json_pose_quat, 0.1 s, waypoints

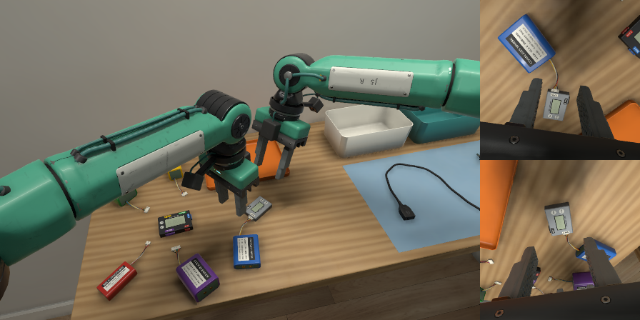R 691 22 114, -16 32 -93, -88 -48 -1, 52. L 626 127 106, 0 0 -100, 87 49 0, 40. Camera 215 204 595, 72 -18 -67, -29 -95 -6
{"right": {"position": [0.691, 0.022, 0.114], "rotation": [0.096, -0.846, 0.502, 0.154], "gripper": 0.052}, "left": {"position": [0.626, 0.127, 0.106], "rotation": [0.000, -0.505, -0.863, -0.002], "gripper": 0.040}}

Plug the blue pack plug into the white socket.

{"done": true}
